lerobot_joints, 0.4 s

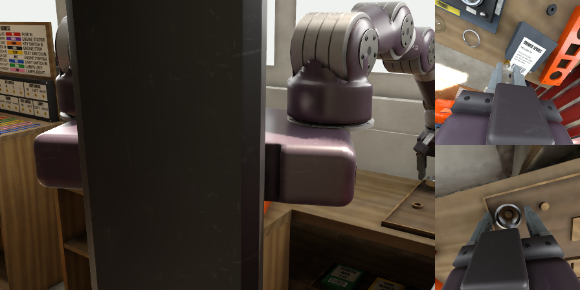R joints 29 82 10 33 0 37 0, 600 -490 45, 24 -14 -96, -48 -88 1, 72. L joints 2 29 33 84 0 33 -11, 479 204 167, 1 0 -100, -16 -99 0, 24. Torso joints 851. Base. Camera -672 -167 470, 94 20 -27, 20 -98 -1
{"right_j1.pos": 29.2, "right_j2.pos": 82.4, "right_j3.pos": 10.4, "right_j4.pos": 33.3, "right_j5.pos": -0.2, "right_j6.pos": 37.5, "right_j7.pos": -0.5, "right_grip.pos": 76, "left_j1.pos": 2.3, "left_j2.pos": 29.3, "left_j3.pos": 32.7, "left_j4.pos": 84.1, "left_j5.pos": 0.3, "left_j6.pos": 32.9, "left_j7.pos": -11.5, "left_grip.pos": 26, "t1.pos": 851.5, "forward.pos": 0.0, "left.pos": 0.0, "turn_left.pos": 0.0}

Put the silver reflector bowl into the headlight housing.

{"right_j1.pos": 29.1, "right_j2.pos": 82.7, "right_j3.pos": 10.1, "right_j4.pos": 33.1, "right_j5.pos": -0.2, "right_j6.pos": 37.9, "right_j7.pos": -0.4, "right_grip.pos": 34, "left_j1.pos": 2.3, "left_j2.pos": 29.3, "left_j3.pos": 32.7, "left_j4.pos": 84.1, "left_j5.pos": 0.3, "left_j6.pos": 32.9, "left_j7.pos": -11.5, "left_grip.pos": 24, "t1.pos": 851.5, "forward.pos": 0.0, "left.pos": 0.0, "turn_left.pos": 0.0}
